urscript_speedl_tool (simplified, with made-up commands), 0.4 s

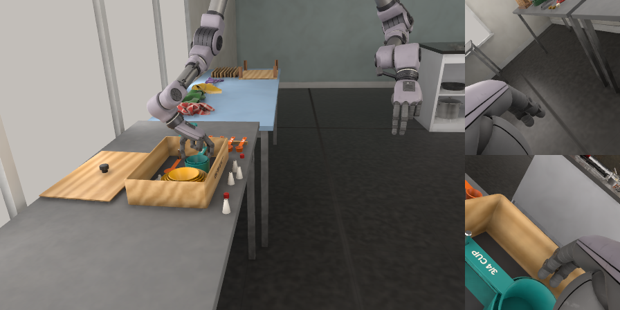R -150 495 1207, 0 100 2, 100 0 5, 77, tips 15 1 124, 25 93 125, 5 94 125, -12 43 57, -28 40 52. L 499 362 1069, 0 100 0, 31 0 95, 96, tips 15 10 123, 26 -104 125, 5 -104 125, -11 -40 66, -27 -38 59. Base. Camera 573, -1 38 92, 100 4 0

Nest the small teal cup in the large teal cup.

right: speedl(in_tool([0.133, -0.052, -0.090, 0.00, -0.01, 0.12]), a=5)
right: rq_move(19)
right: set_thumb([0.000, -0.010, 0.000])
right: set_index([0.003, 0.008, 0.000])
right: set_middle([0.000, 0.008, 0.000])
right: set_ring([0.000, -0.006, 0.019])
right: set_little([0.000, -0.005, 0.017])
left: speedl(in_tool([0.000, 0.000, 0.000, 0.00, 0.00, 0.00]), a=5)
left: rq_move(0)
left: set_thumb([0.000, 0.000, 0.000])
left: set_index([0.000, 0.000, 0.000])
left: set_middle([0.000, 0.000, 0.000])
left: set_ring([0.000, 0.000, 0.000])
left: set_little([0.000, 0.000, 0.000])
set_base([0.000, 0.000, 0.000])
